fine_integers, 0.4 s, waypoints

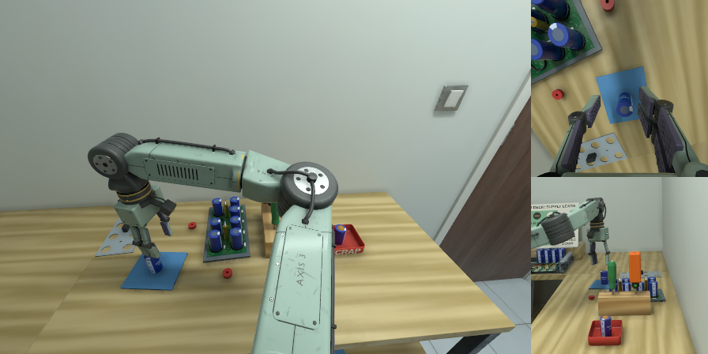R 689 134 128, 4 -5 -100, -85 52 -6, 55. Base. Camera 243 -24 553, 82 -23 -52, -27 -96 0
68900,13437,12824,-15321,27274,-1043,5478,0,0,0

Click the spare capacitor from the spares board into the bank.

70718,17435,11130,-13807,28213,-41,5480,-12,0,-1
